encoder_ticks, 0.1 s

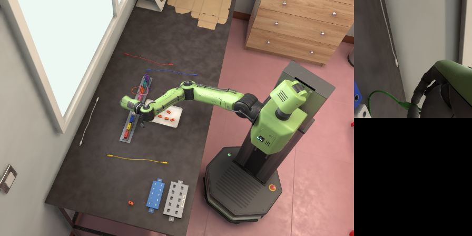R joints 11 68 86 -97 29, 358 -716 81, -56 -52 -64, 54 -82 20, 0, tips 18 37 105, 19 57 107, 7 45 63, -10 43 56. Torso joints 497. Base. Camera 1098 119 1669, -45 -30 -84, -65 76 7
2170,2826,3025,941,2382,0,18,37,105,19,57,107,7,45,63,-10,43,56,497,0,0,2048

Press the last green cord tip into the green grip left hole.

2115,2852,3074,919,2333,0,19,42,103,20,52,104,7,44,63,-10,43,56,497,0,0,2048
